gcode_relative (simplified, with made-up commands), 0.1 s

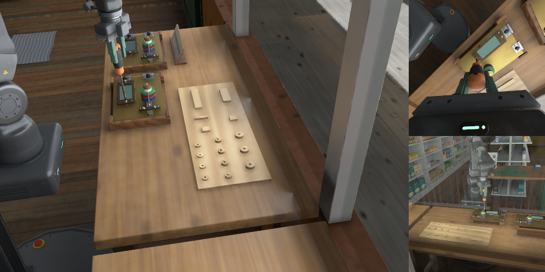R 385 164 200, 0 0 -100, 60 80 0, 31. Base. Camera 480 -1080 815, 10 79 -61, 99 -16 -4

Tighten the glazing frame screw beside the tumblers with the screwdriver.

G91 G1 X-0.4 Y-0.3 Z-0.1 A-0.1 B0.1 C-11.9 S0.0
